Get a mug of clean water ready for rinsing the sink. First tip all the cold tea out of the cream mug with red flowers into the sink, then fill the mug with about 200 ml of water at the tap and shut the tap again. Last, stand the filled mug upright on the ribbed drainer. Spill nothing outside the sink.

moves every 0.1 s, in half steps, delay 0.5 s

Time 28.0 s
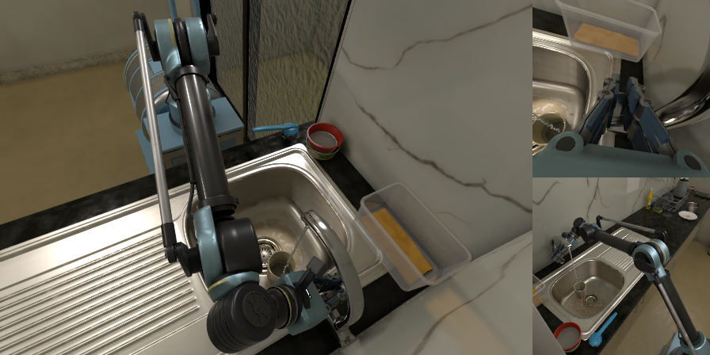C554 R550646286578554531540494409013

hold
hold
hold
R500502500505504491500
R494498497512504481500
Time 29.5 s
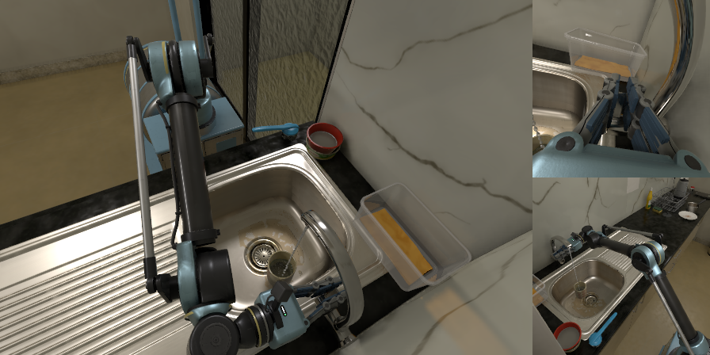C554 R545644283591514538539498408013

R483498489
hold
hold
hold
hold
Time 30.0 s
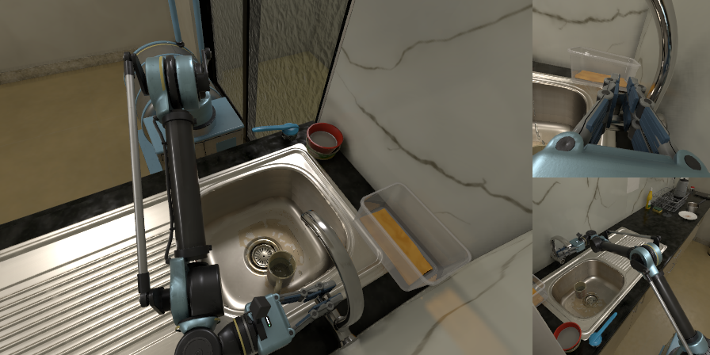C554 R541644282592502539539500408013

hold
R485498492499502504523
hold
R485498492
R497496500499502501500
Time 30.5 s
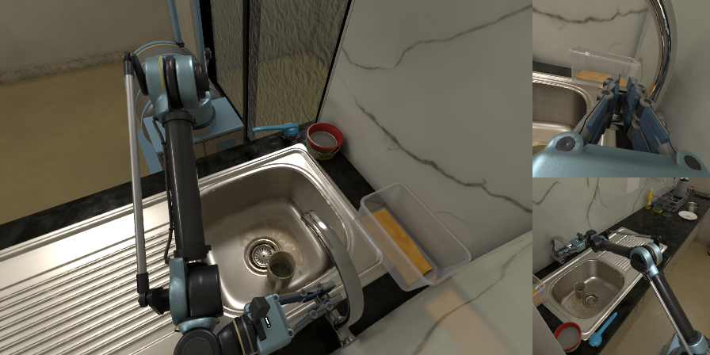C554 R541644282592502539539500408013

R499496501
R489494498
R477492493
R451490488499504504500
R436490490499508510507
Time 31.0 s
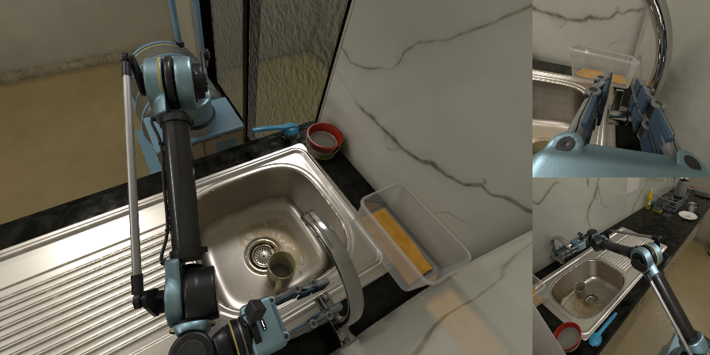C554 R539644280592504538538500407036

R439494504498516517500
R461506522498522523510
R470508532497526527500
R472512534497528530505
R470510535496526531500
